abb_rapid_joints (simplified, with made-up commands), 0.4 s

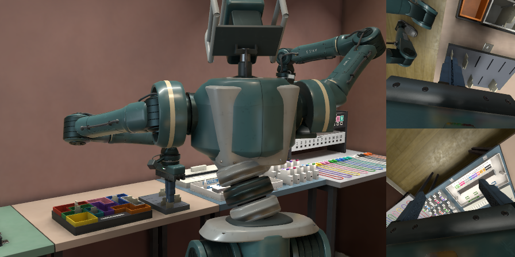R joints -19 132 30 112 -52 80 -143, 385 -288 317, 0 0 -100, 0 100 0, 110. L joints 74 48 -97 130 69 -83 17, 313 154 50, 0 0 -100, 92 39 0, 1. Torso joints 312. Base. Camera -1175 444 516, 96 -24 -15, -24 -97 0
T_ROB_R: MoveAbsJ [-19.2,132.0,29.9,112.0,-51.7,79.8,-143.3], v10, fine, tool0;
T_ROB_R: g_MoveTo 110.0;
T_ROB_L: MoveAbsJ [73.6,48.1,-96.8,130.1,69.0,-83.0,17.1], v10, fine, tool0;
T_ROB_L: g_MoveTo 1.3;
Set_torso [312.2];
Set_base [0.0,0.0,0.0];

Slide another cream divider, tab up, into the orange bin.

T_ROB_R: MoveAbsJ [-19.2,132.1,30.0,112.0,-51.6,79.8,-143.3], v10, fine, tool0;
T_ROB_L: MoveAbsJ [77.6,52.1,-93.0,134.0,75.4,-86.3,15.7], v150, fine, tool0;
T_ROB_L: g_MoveTo 0.3;
